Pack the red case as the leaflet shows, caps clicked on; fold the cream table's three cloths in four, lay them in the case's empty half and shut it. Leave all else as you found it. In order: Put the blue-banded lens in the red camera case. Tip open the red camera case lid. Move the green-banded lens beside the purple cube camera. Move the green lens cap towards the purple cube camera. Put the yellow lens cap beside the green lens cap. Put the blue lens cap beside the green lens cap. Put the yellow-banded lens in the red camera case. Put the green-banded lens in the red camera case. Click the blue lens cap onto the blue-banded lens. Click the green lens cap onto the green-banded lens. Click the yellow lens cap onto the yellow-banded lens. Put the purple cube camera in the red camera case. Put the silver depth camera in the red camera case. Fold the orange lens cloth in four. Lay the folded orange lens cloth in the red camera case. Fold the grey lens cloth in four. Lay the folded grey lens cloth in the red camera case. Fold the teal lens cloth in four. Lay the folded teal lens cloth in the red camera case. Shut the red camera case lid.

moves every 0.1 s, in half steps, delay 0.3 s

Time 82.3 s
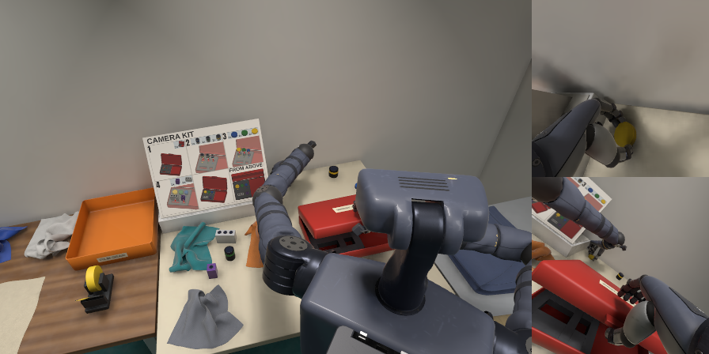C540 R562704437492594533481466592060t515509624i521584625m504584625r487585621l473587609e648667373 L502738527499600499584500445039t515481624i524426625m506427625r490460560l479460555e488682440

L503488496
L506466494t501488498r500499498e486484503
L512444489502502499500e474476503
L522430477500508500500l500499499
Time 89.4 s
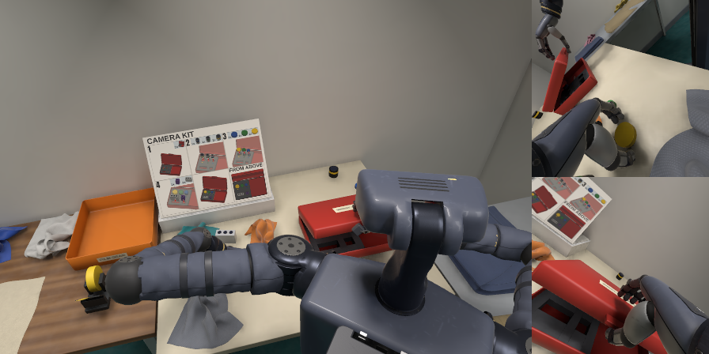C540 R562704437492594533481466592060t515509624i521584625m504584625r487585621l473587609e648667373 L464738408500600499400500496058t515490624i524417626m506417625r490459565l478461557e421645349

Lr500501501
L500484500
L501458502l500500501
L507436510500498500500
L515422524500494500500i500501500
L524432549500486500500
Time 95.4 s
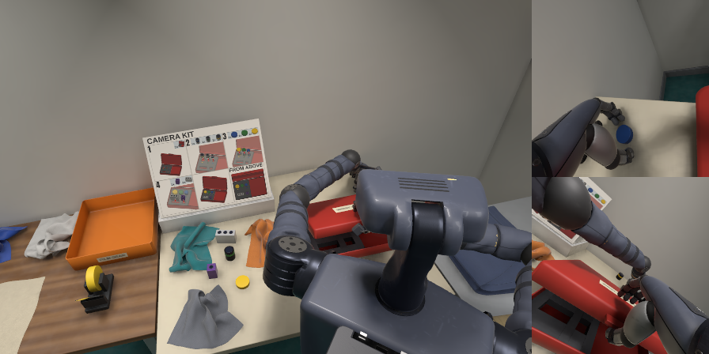C540 R562704437492594533481466592059t515509624i521584625m504584625r487585621l473587609e648667373 L579739517499600500445499416050t515486624i524421626m506421625r490460566l479461559e509682441

Lt500496500i500506500m500505500
Lt500496500i500506500m500505500
Lt500496500i500506500m500505500
Lt500496500i500506500m500505500
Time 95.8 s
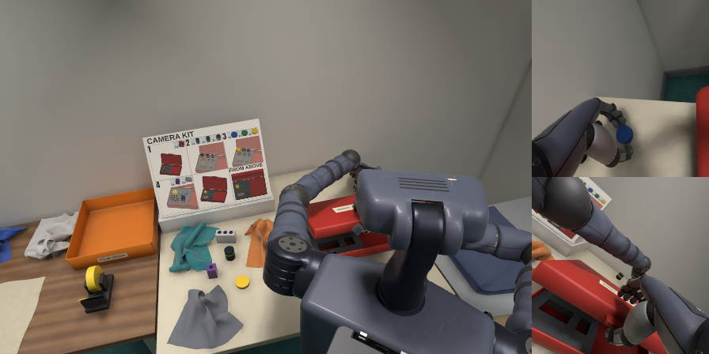C540 R562704437492594533481466592059t515509624i521584625m504584625r487585621l473587609e648667373 L579739517499600500445499416035t515479624i524429626m506429625r490460566l479461559e509682441

Lt500496500i500506500m500505500
Lt500498499i499502499m500501499
Lt500493499i499503499m500502499r500500499l500500499
Rt501502500 Lt501488497i499505498m500503498r500500497l501500497
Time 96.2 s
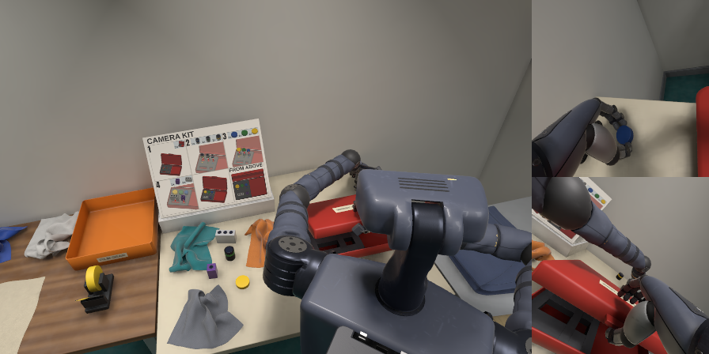C540 R562704437492594533481466592059t515509624i521584625m504584625r487585621l473587609e648667373 L579739517499600500445499416028t515477625i524434626m506434626r490460566l479461559e509682441

Lt501487497m500504498
Lt501487497i499507498m500506498r500500497l501499497
Lr500500497l501499497
hold
Rt500501500 Lr500500497l500500498
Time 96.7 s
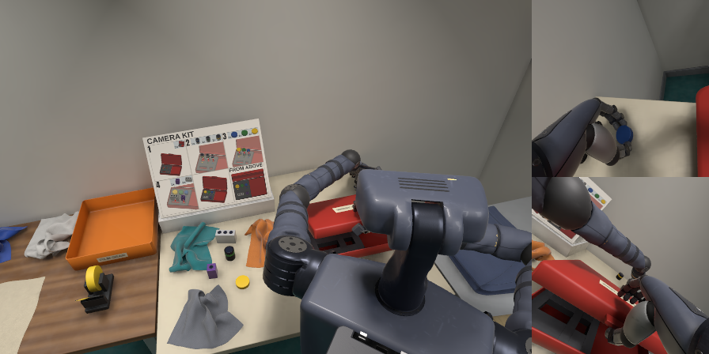C540 R562704437492594533481466592060t515509624i521584625m504584625r487585621l473587609e648667373 L579739517499600500445499416027t515475624i524434625m506434625r490460563l479461556e509682441

hold
Lr500499497l500500498
Rt500502500 L500494500
L500474500
L497448499r500499498l500499499
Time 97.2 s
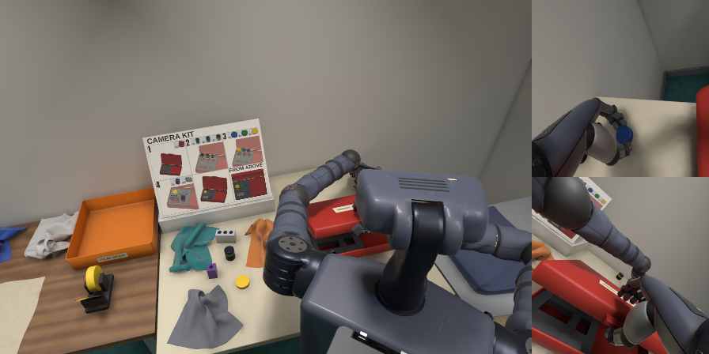C540 R562704437492594533481466592060t515509624i521584625m504584625r487585621l473587609e648667373 L579739517499600500445499416027t515476624i524434625m506434625r490460559l479460553e509682441

L481426494e463468511
L463418490e442464511
L441424487r500498499l500499499
Rt499502500 L426438481
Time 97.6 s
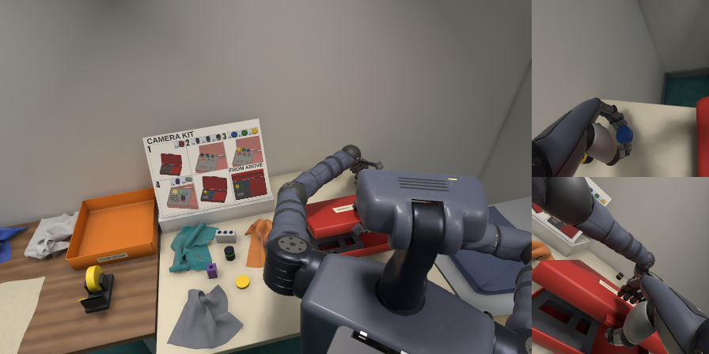C540 R562704437492594533481466592060t515509624i521584625m504584625r487585621l473587609e648667373 L578729516499600500445499416027t515476624i524434625m506434625r490459557l478459552e505679443

L415452477499502498500
L411464473500506500500
L408478468498508501500
L408488463498510501500
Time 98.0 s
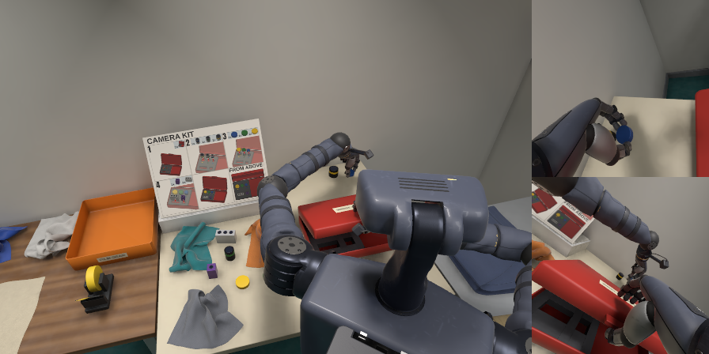C540 R562704437492594533481466592060t515509624i521584625m504584625r487585621l473587609e648667373 L563715513500600500445500416027t515476624i524434625m506434625r490457556l478458551e487674442

L406494464497510499500
Rt500503500 L406492464497510499500
L406492464498510501500
L408494463498510501500e420470452
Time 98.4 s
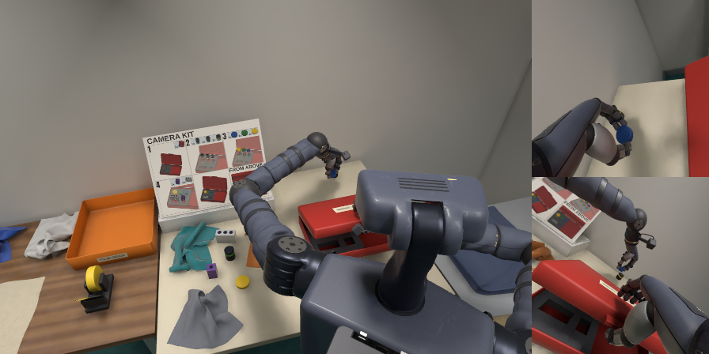C540 R562704437492594533481466592060t515509624i521584625m504584625r487585621l473587609e648667373 L546712506499600501440500420027t515476624i524434625m506434625r490457556l478458551e472673438

L407494462500508500500
L409496458500510500500
L417502447497516499500
L426506438497522499500
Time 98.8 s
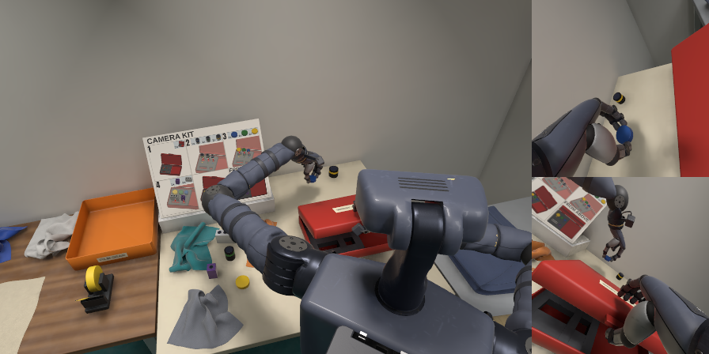C540 R562704437492594533481466592060t515509624i521584625m504584625r487585621l473587609e648667373 L523710497499600500434500424027t515476624i524434625m506434625r490457556l478458551e449666425

L436512428500526500500
L444518421500530500500
L447520417498530501500
L445520418497530499500
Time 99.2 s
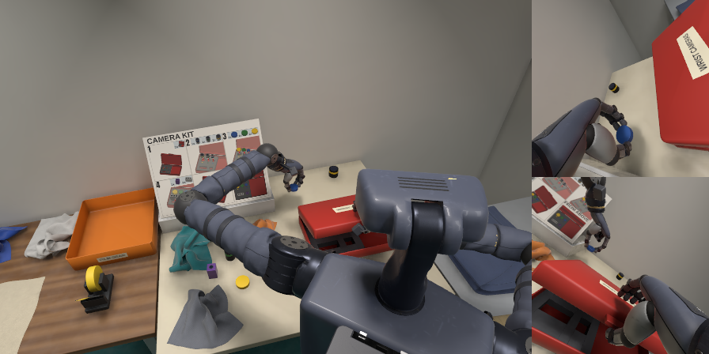C540 R561704437492594533481466592060t515509624i521584625m504584625r487585621l473587609e648667373 L509711486500600500426500433027t515476624i524434625m506434625r490457556l478458551e438661415

L446520420497530499500
L449520418498530501500e475468436
L455520413498532501500e481472440
L466520412499532498500e486472444
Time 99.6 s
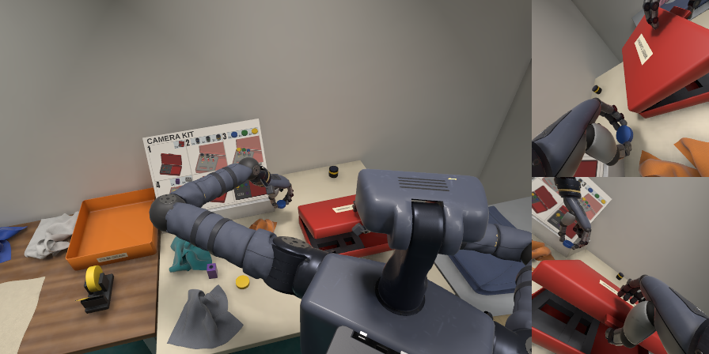C540 R562704437492594533481466592060t515509624i521584625m504584625r487585621l473587609e648667373 L497715469500600500413500451027t515476624i524434625m506434625r490457556l478458551e428649400

L489520408497530499500e489480454
L514516408498528501500
L530516407498528501500
Rt501502500 L534516407498526501500
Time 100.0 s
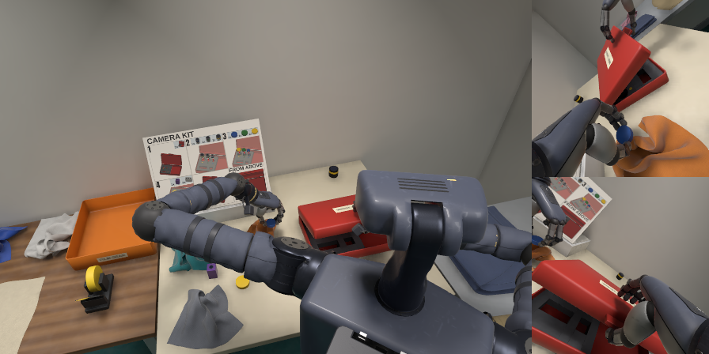C540 R561704437492594533481466592060t515509624i521584625m504584625r487585621l473587609e648667373 L489719448500600500403500475027t515476624i524434625m506434625r490457556l478458551e423641384

L537516408498526501500
L535522413499524498500
L537542433499520498500
L533560455500514500500
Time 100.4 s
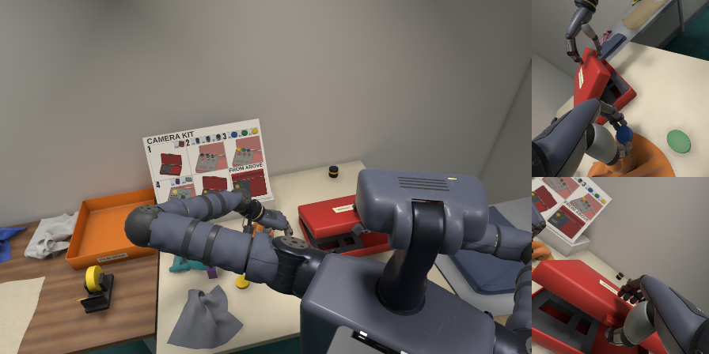C540 R562704437492594533481466592060t515509624i521584625m504584625r487585621l473587609e648667373 L496723427499600500400499495027t515476624i524434625m506434625r490457556l478458551e423638379

Rt500502500 L524558481
L513542495
L505526502
L501516502
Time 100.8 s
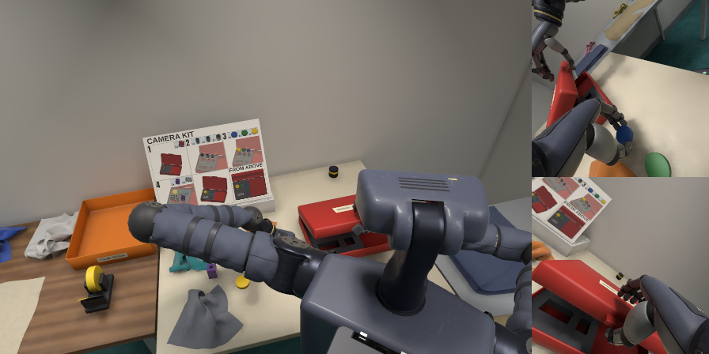C540 R562704437492594533481466592060t515509624i521584625m504584625r487585621l473587609e648667373 L502732417499600500400499505027t515476624i524434625m506434625r490457556l478458551e424639384

L498510501
L500506500
L502504499
hold
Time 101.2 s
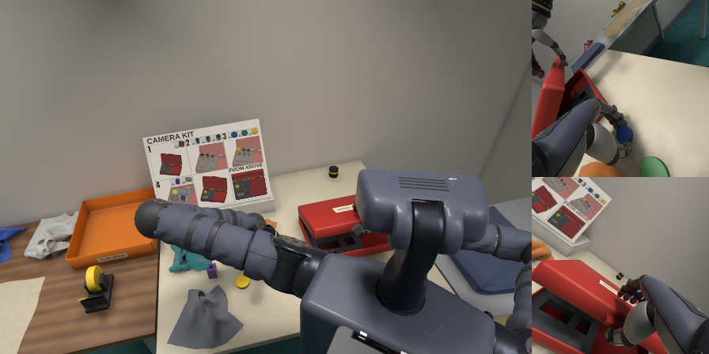C540 R562704437492594533481466592060t515509624i521584625m504584625r487585621l473587609e648667373 L503738417499600500400499505027t515476624i524434625m506434625r490457556l478458551e425642389

L500500500
hold
Lt501492498i499505499m500504499
Lt500498500i500501500m500501500
Lt500501500i500499500m500499500
Rt499503500 Lt500502500i500498500m500498500
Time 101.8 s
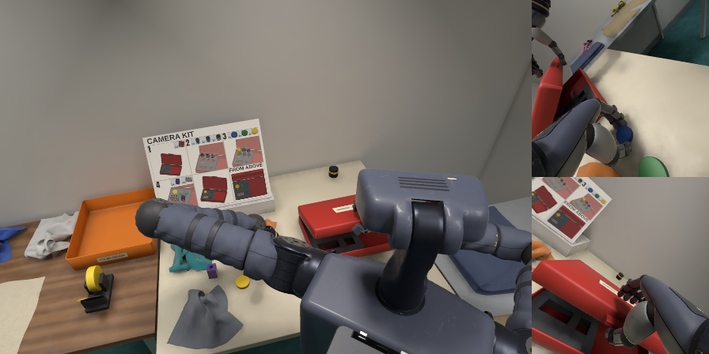C540 R562704437492594533481466592060t515509624i521584625m504584625r487585621l473587609e648667373 L503738417499600500400499505027t515476624i524434625m506434625r490457556l478458551e425643389

Lt500503500i500496500m500496500
Lt500504500i500495500m500494500
Lt500507500i500490500m500490500r500501502l500501501
Rt500503500 Lr500502506l500502505
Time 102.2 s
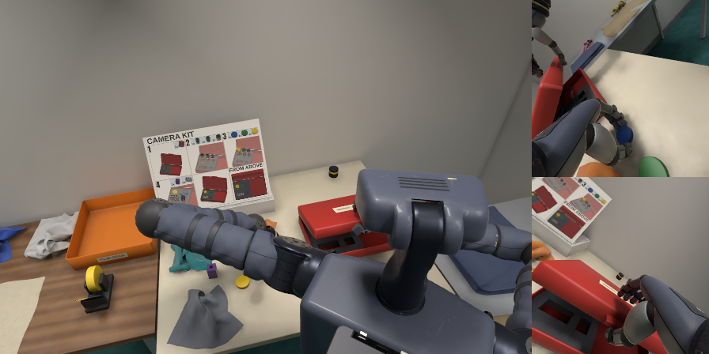C540 R562704437492594533481466592060t515509624i521584625m504584625r487585621l473587609e648667373 L503738417499600500400499505030t515478624i524432626m506432625r490457556l478458551e425643389

Lr500502505l500501504
Lt500501500r500503505l501501506
Lr500502503
Lr500501503l501501504
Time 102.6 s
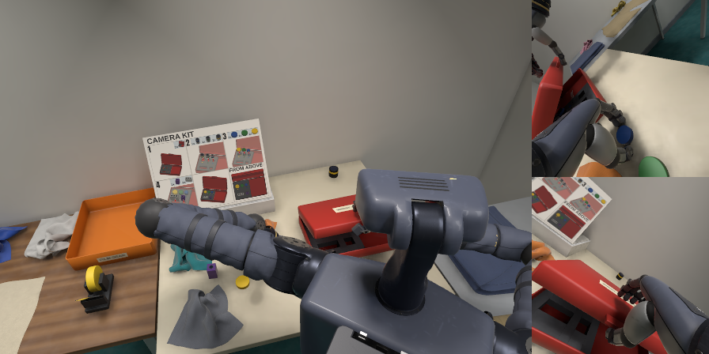C540 R561704437492594533481466592060t515509624i521584625m504584625r487585621l473587609e648667373 L503738417499600500400499505047t515484624i524422626m506422625r490459560l478460554e425643389

Ll500500502
hold
Lr500499501
L497494499t500501500i500499500m500499500
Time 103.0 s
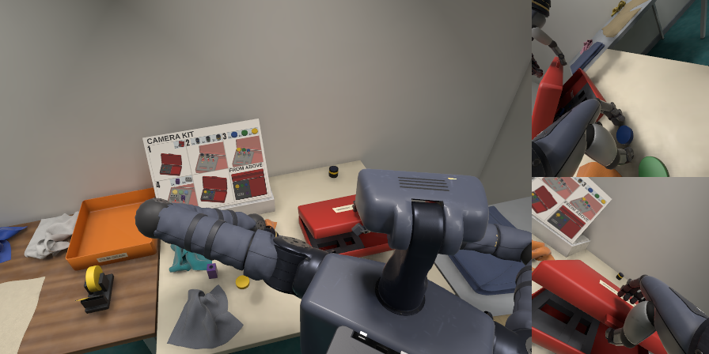C540 R561704437492594533481466592060t515509624i521584625m504584625r487585621l473587609e648667373 L503738417499600500400499505048t515485624i524422626m506421625r490461564l479461559e425643389

L492472498r500499501
L485450501t500502500i500498500m500498500
L475436518500492500500
L470436541498484501500t500502500i500498500m500498500
L467450565498476501500
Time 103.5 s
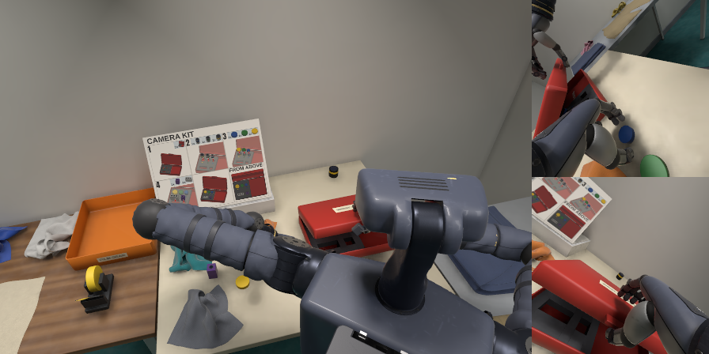C540 R561704437492594533481466592060t515509624i521584625m504584625r487585621l473587609e648667373 L501733417499600500400499505050t515486624i524421626m506420625r491460565l479461559e424640385

L466466584499470498500t500502500i500498500m500498500
L465472591500468500500
L468474592500468500500t500502500i499498500m500498500
L475474593500468500500
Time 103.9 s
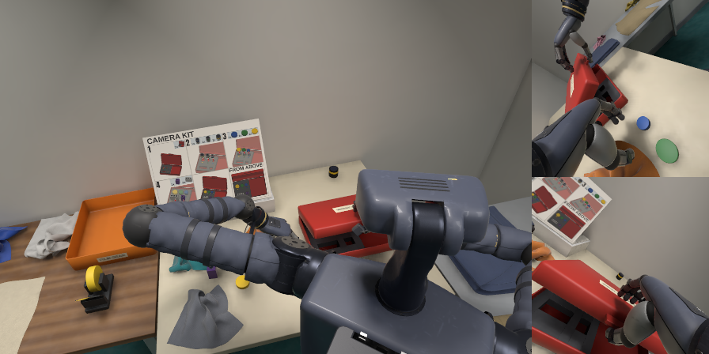C540 R562704437492594533481466592059t515510624i521584625m504584625r487585621l473587609e648667373 L494722430500600500401500489054t515487624i524419626m507418625r491460566l479461559e423637379

L485474594500468500500i500499500
L506478592501470502500
Rt501502500 L529482591503472501500
L546484586503476501500
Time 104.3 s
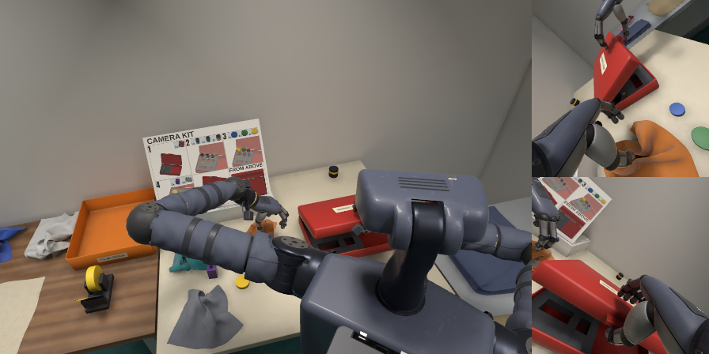C540 R562704437492594533481466592059t515510624i521584625m504584625r487585621l473587609e648667373 L489716450500600499406500465057t515489624i523417626m507417625r491460566l479461559e424640384

L554486584501476502500
L557486585500476500500
Rt500502500 L557486585502476499500
L556486583503476501500
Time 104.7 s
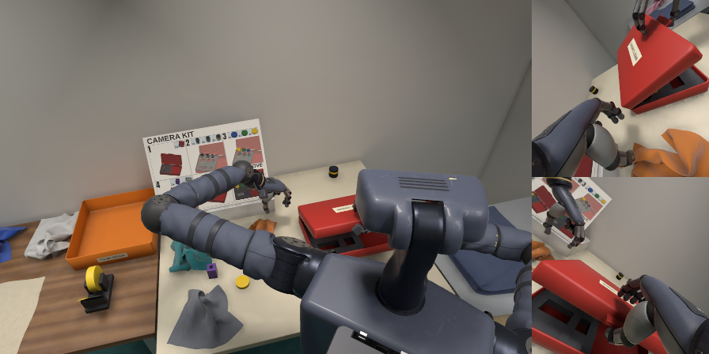C540 R562704437493594533481466592059t515510624i521584625m504584625r487585621l473587609e648667373 L496713467500600499413499450058t515489624i524417626m507417625r491460566l479461559e426644394

L556486583503476501500
L559490584503476501500
L561496581503478501500
L567504575504482500500e573538565
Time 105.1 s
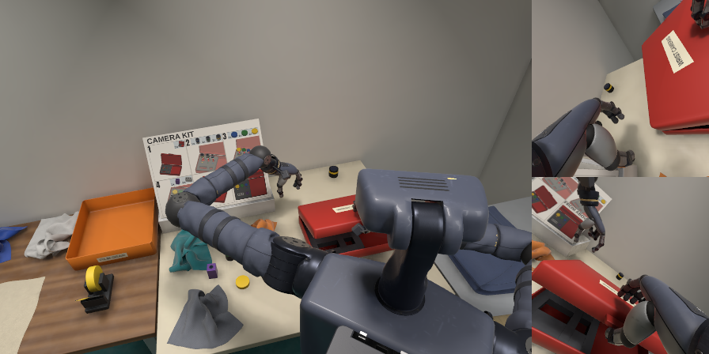C540 R561704437493594533481466592059t515509624i521584625m504584625r487585621l473587609e648667373 L507710485500600499424499435058t515489624i524417626m507417625r491460566l479461559e434657410

L570512571506484499500e574530558
Rt500502500 L572516570508484498500e578530553
L574518569508484498500e583526549
L574518569507484496500e584520543
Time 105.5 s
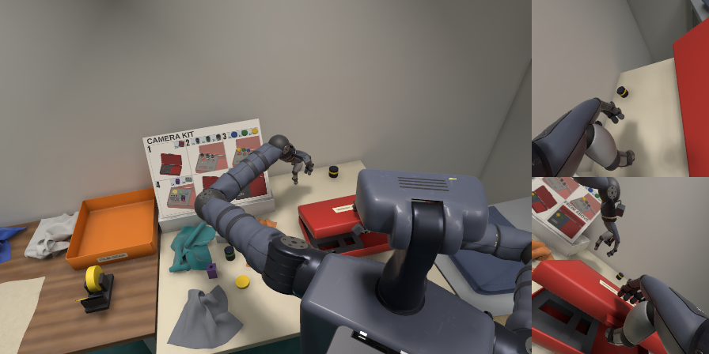C540 R562704437493594533481466592059t515509624i521584625m504584625r487585621l473587609e648667373 L523710504501600500436501423058t515489624i524417626m507417625r491460566l479461559e452670428

L573520568507484496500
L573522568506484499500
L573524568506486499500
L568532568506492499500
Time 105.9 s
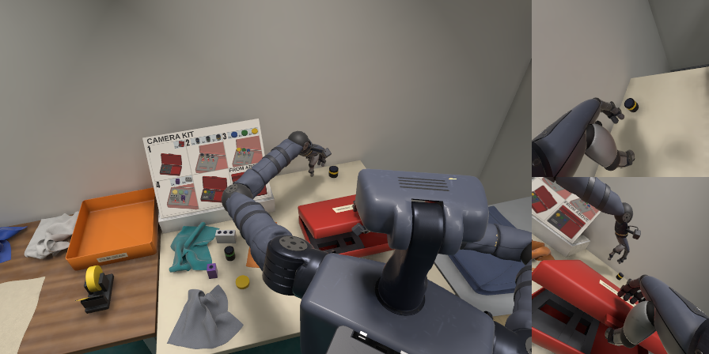C540 R562704437493594533481466592060t515509624i521584625m504584625r487585621l473587609e648667373 L538714519503600504447505416058t515489624i524417626m507417625r491460566l479461559e471675437

L557540565504496500500
L541536551
Rt499502500 L526524531
L510512515
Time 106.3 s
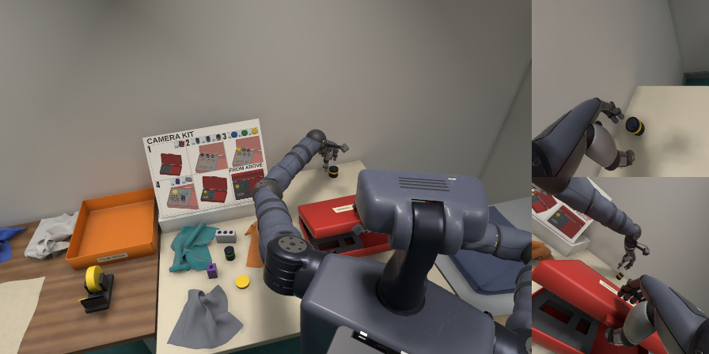C540 R562704437492594533481466592060t515509624i521584625m504584625r487585621l473587609e648667373 L552721533504600506453507412058t515489624i524417626m507417625r491460566l479461559e495677443

hold
L499500503
hold
hold
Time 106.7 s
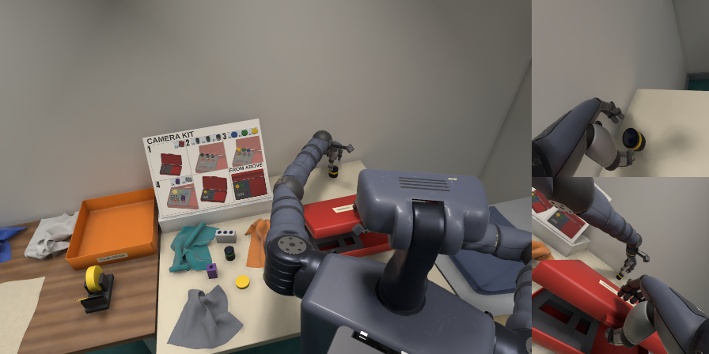C540 R562704437492594533481466592060t515509624i521584625m504584625r487585621l473587609e648667373 L556725538504600507453508412058t515489624i524417626m507417625r491460566l479461559e504676443

Rt500502500 L500506500i500501500m500501500
L499512498
L499520498
L500524500t500499500
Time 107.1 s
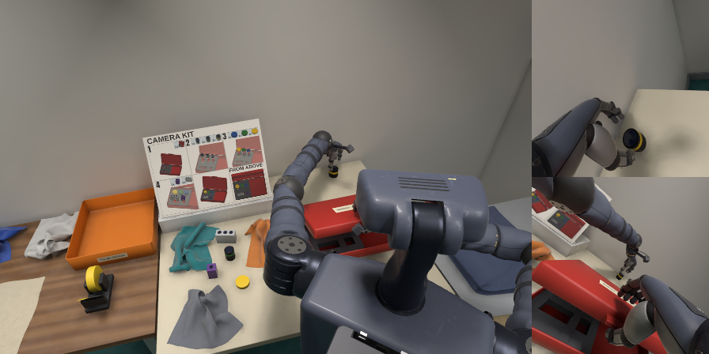C540 R562704437492594533481466592060t515509624i521584625m504584625r487585621l473587609e648667373 L556725538504600507453508412058t515489624i524417626m507417625r491460566l479461559e505676443

L500526500
L500524500
Rt500502500 L500518500
L502512499
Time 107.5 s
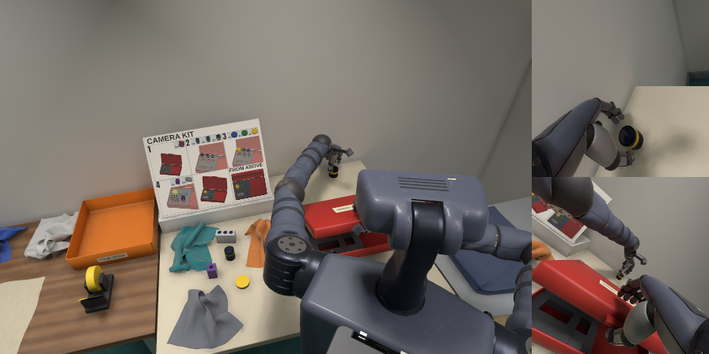C540 R561704437492594533481466592060t515509624i521584625m504584625r487585621l473587609e648667373 L556729538504600507453508412057t515489624i524417626m507417625r491460566l479461559e505677443

L500506500
hold
hold
hold
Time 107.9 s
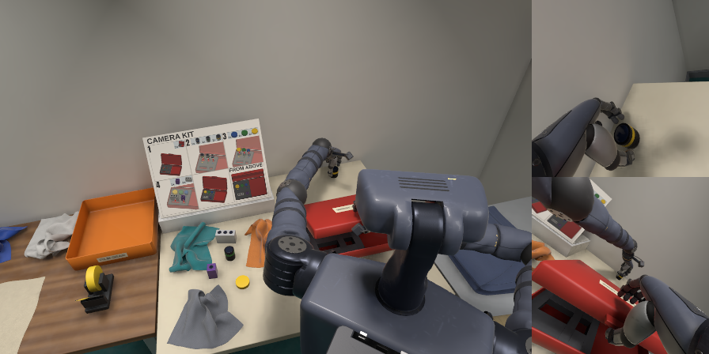C540 R562704437492594533481466592060t515509624i521584625m504584625r487585621l473587609e648667373 L556733538504600507453508412056t515489624i524418626m507417625r491460566l479461559e507679442

Lt500495500i500505500m500505500
hold
Lt500495500i500505500m500505500
Lt500496500i500505500m500505500
Lt500496500i500506500m500505500
Rt501502500 Lt500496500i500506500m500505500
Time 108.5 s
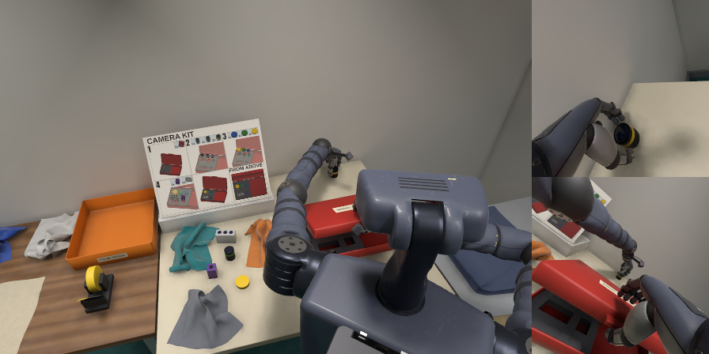C540 R562704437492594533481466592060t515509624i521584625m504584625r487585621l473587609e648667373 L556733538504600507453508412048t515485624i524422626m507422625r491460566l479461559e507679442

Lt500496500i500506500m500505500
Lt500496500i500506500m500505500
Lt500501500i500501500m500505500
Rt500502500 Lt501496499i499503499m500501499
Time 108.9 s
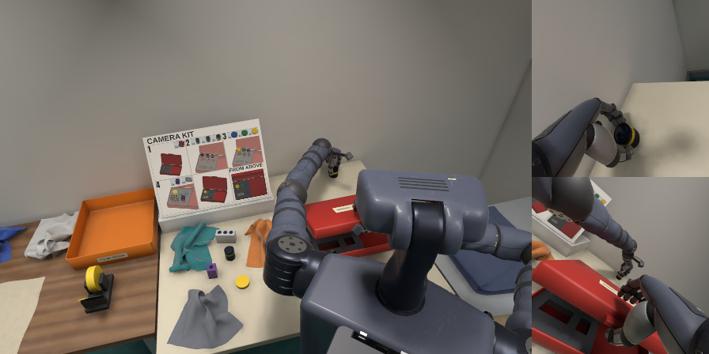C540 R562704437492594533481466592060t515509624i521584625m504584625r487585621l473587609e648667373 L556733538504600507453508412039t515481624i524428626m506427625r491460566l479461559e507679442

Lt501490498i499505498m500503498r499500498l500500498
Lt501484497i499507498m500505498r500500497
Lt501484497i499507498l501500497
Li499508498m499506498r500500497
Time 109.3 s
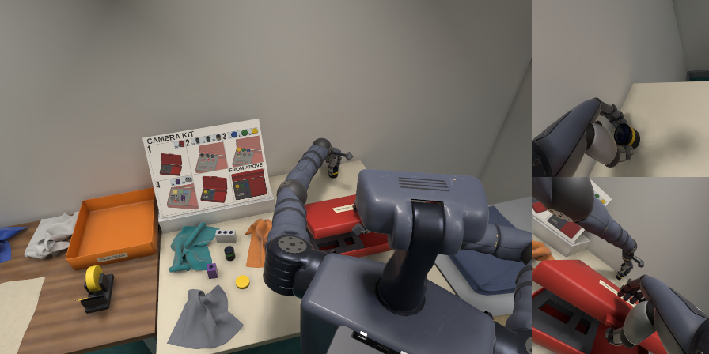C540 R562704437492594533481466592060t515509624i521584625m504584625r487585621l473587609e648667373 L556733538504600507453508412036t515481625i524430626m507430626r491460566l479461559e507679442

Lr500500497l501499498
Rt499503500 Ll501499498
Lr500500497l500500498
Ll500500498
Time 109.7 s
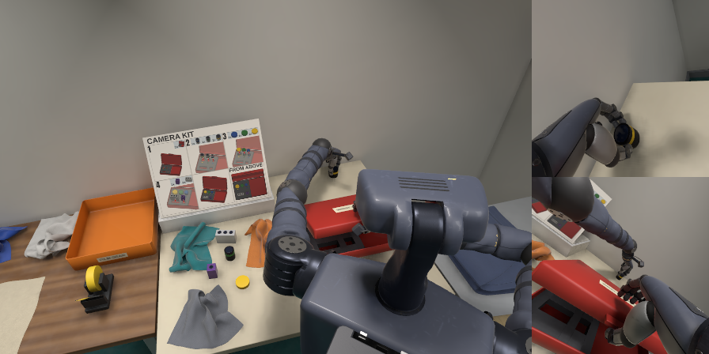C540 R562704437492594533481466592060t515509624i521584625m504584625r487585621l473587609e648667373 L556733538504600507453508412034t515479624i524431625m506430625r490460562l479460556e507679442

hold
L501488497r500499498l500499498
L501466493
L494444485
L484430475r499499499l500499499e431484503
L466436462e410484498
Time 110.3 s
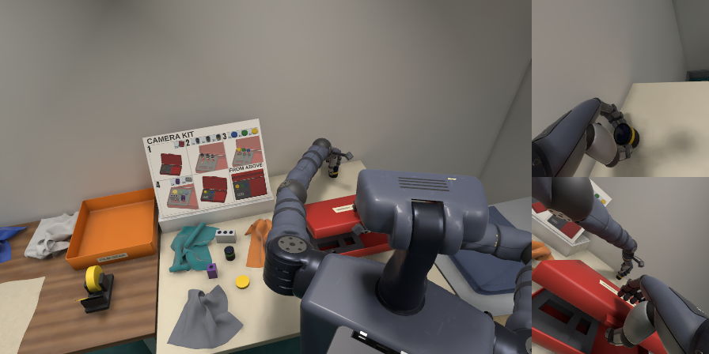C540 R562704437492594533481466592060t515509624i521584625m504584625r487585621l473587609e648667373 L556731537504600507453508412033t515479624i524431625m506431625r491459558l479459553e505678443

L448452450
L437464443r500499499l500500499
L437468441
L437468441
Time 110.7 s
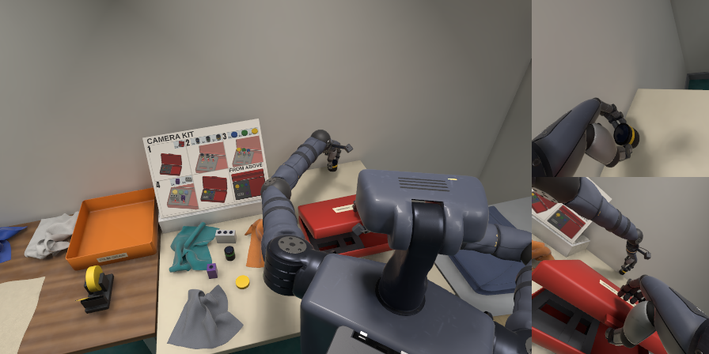C540 R562704437492594533481466592060t515509624i521584625m504584625r487585621l473587609e648667373 L551718531504600508453509412033t515479624i524431625m506431625r490458557l478458552e486676442

L437468441
L437468441
Rt500502500 L437470441
L437472438
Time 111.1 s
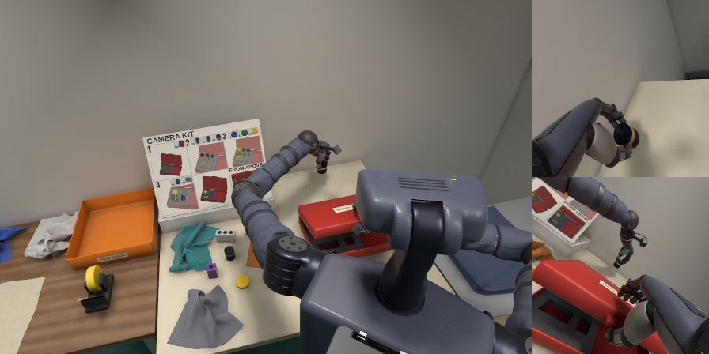C540 R562704437492594533481466592060t515509624i521584625m504584625r487585621l473587609e648667373 L537711519504600508453509412033t515479624i524431625m506431625r490458556l478458551e466674435

L442476434498498501500
L444480430498496501500
L447482426499494498500
R501494502 L449484425499494498500
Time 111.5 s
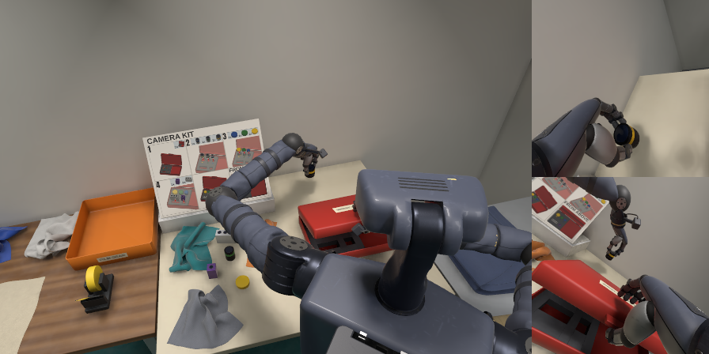C540 R561704437492594533481466592060t515509624i521584625m504584625r487585621l473587609e648667373 L524705505504600508453509412033t514479624i524431625m506431625r490458556l478458551e449669426

R498486505 L450486424498494501500
R497478511 L450486424498494501500
R497474515 L449486425497494499500
R497470515t500503500 L445486427497492499500e460440422
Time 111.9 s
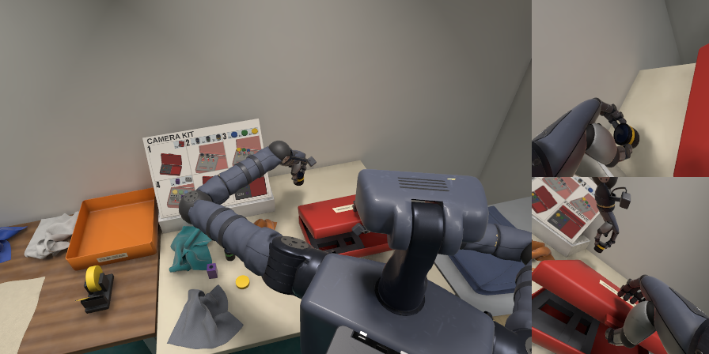C540 R562703438492594533481466592060t515509624i521584625m504584625r487585621l473587609e647666373 L513701489503600508457509410033t514479624i524431625m506431625r490458556l478458551e436659412

R498468517497500499500 L444486430500488500500e463444413
R497470520 L443484431500486500500
R495470521 L441486432498488501500
R495470521t500502500 L439486433498488501500
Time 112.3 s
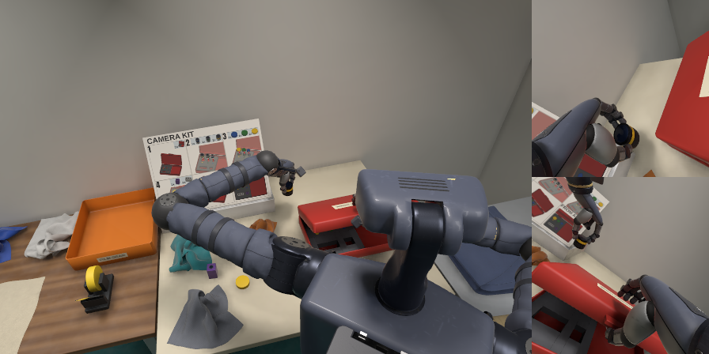C540 R561697441493594533481466592059t515509624i521584625m504584625r487585621l473587609e646662375 L501698474503600508463508408033t514479624i524431625m506431625r490458556l478458551e426646395

R495472521 L439486433500486500500
R496472522t500501500 L448486442499488498500
R496474522498500501500 L464490458497492499500
R495474525 L479496477498496501500
